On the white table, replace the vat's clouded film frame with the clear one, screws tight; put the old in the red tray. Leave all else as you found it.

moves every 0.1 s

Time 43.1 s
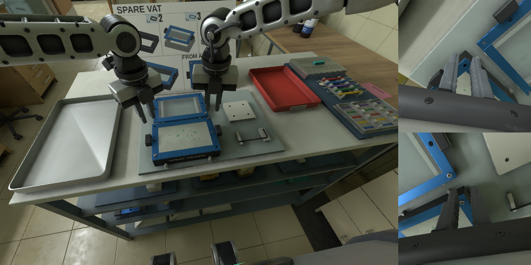C551 R512587343500600500599500483018e570504309 L466587332500600500581500558018e409519288 E490550

R501500495500548500500 L506500468500554500500e489499493
R500500495500548500500e500498499 L507501469500554500500
R497501494500547500500 L509501470499555500500
R496503493500546500500 L511502471499555500500
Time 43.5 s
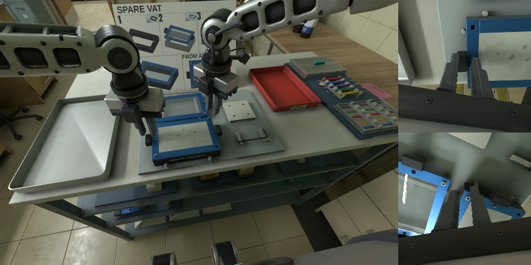C551 R512587341500600500564500423018e570503309 L469587318500600500598500481018e405519286 E490550

R495503493500546500500 L512503471500554500500e500501500
R495502493499543500500e493495499 L511503473500550500500
R495501495500536500500e493497500 L510502478500542500500
R497502497500524500500e495497500 L507502485499529500500
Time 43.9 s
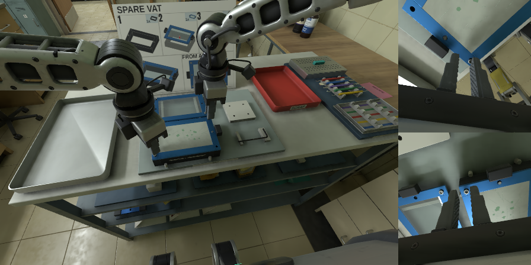C551 R510588338500600500507500400018e567500308 L473588307500600501560501420018e405520286 E490550

R498501498500511500500 L503501493499513500500
hold
R500500500
L500500500
